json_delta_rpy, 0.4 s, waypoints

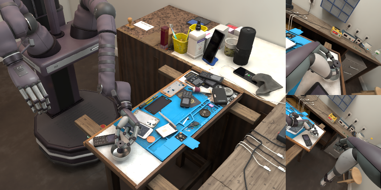R 537 -418 249, 0 0 -100, 100 0 0, 114, tips 15 -24 137, 21 109 141, 4 109 141, -13 110 136, -28 111 118. L 788 -249 61, 30 -86 -41, -94 -34 2, 5, tips 15 -27 139, 15 -58 140, 7 -37 66, -9 -37 58, -23 -35 52. Camera 1359 -702 933, -54 54 -65, 71 70 -1

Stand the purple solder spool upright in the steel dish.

{"right": {"position": {"x": -0.2, "y": 0.0, "z": 0.0}, "rotation": {"roll": -0.1, "pitch": 0.0, "yaw": 0.0}}, "left": {"position": {"x": -0.2, "y": 0.3, "z": -3.3}, "rotation": {"roll": 0.0, "pitch": 0.0, "yaw": -0.1}, "grip": 0.00, "thumb": {"thumb_x": 0.8, "thumb_y": -10.1, "thumb_z": -2.6}, "index": {"index_x": 1.0, "index_y": 9.7, "index_z": -3.6}, "middle": {"middle_x": 0.0, "middle_y": -0.1, "middle_z": 0.0}, "ring": {"ring_x": 0.0, "ring_y": -0.1, "ring_z": 0.0}, "little": {"little_x": 0.0, "little_y": 0.0, "little_z": -0.1}}}
